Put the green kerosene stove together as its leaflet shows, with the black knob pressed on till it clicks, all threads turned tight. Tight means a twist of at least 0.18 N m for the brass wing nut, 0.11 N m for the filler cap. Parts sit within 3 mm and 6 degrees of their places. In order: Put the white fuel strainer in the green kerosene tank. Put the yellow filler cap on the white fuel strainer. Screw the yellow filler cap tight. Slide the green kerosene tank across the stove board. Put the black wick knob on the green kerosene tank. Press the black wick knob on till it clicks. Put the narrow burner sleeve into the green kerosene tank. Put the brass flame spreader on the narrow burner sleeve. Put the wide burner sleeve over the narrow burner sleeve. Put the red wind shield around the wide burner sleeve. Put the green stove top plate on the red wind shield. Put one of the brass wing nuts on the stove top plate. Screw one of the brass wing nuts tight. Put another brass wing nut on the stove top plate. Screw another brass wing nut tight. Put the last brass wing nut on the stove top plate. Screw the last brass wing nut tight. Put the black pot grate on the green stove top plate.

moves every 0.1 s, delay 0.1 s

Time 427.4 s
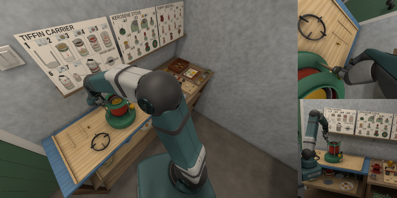C549 R423632359520582554411538475000t546546618i522547621m506544574e503544292

Rt513481498i503507500
Rt506485499i504506500
Rt496493501i501510501
Rt491498503i499514504
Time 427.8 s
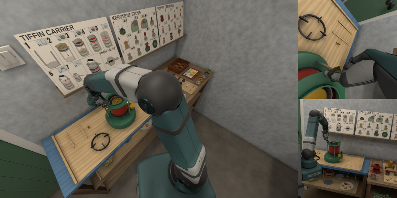C549 R423632359520582554411538475010t558525618i525555621m506544574e503544292

Rt492501502i499515504
Rt495501501i497513503
Rt497501501i497504502
Ri498499501
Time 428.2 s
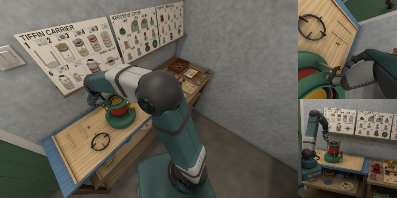C549 R423632359520582554411538475018t549525621i523572625m506544574e503544292

Ri499496500
Rt499500500
hold
R500500500499502501500
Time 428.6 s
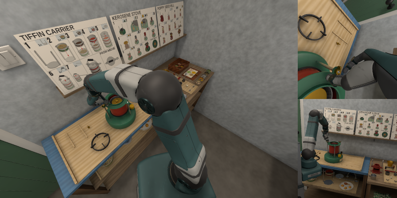C549 R423632359520582554411538475016t547525622i521569626m506544574e503544292

R501500502496512504500
R502500503492523509500
R503500504489532513500
R505500504488536515500
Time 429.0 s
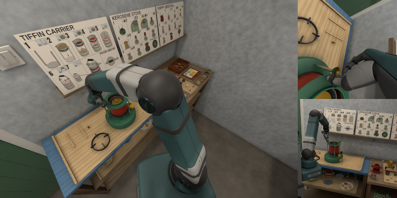C549 R424632360524589538403526500016t547525622i521569626m506544574e504544293

R506501503488536518500
R507501502490535520500
R507501501491530519500
R506501500493523515500
